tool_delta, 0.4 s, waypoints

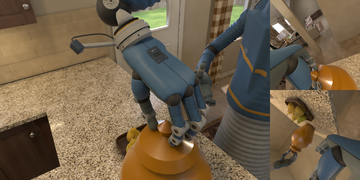R 300 507 809, -11 -75 -66, -15 67 -73, 154, tips 27 -18 196, 37 167 198, 7 168 200, -22 168 194. L 49 344 346, 8 100 -1, -70 6 71, 48, tips 26 -37 198, 37 -109 200, 7 -112 200, -22 -110 194. Camera 756, -4 54 84, 100 7 0

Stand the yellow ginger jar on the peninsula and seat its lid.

R500500500t500500500i501499500m500500500r500500500 L499499485501500500530t501515501i500487500m500489500r500486500
